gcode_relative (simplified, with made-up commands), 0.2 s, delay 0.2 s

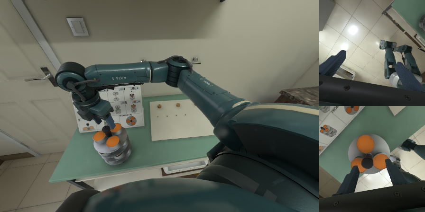R 446 -23 262, 6 -7 -100, -81 -58 0, 59. L 277 401 502, 0 0 -100, 0 -100 0, 110. Base. Head -34 41. Camera 99 -47 595, 62 -42 -66, -56 -83 0

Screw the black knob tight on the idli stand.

T1 G91 G1 X-7.6 Y-7.0 Z1.7 A-3.5 B-3.9 C13.4 S64.2
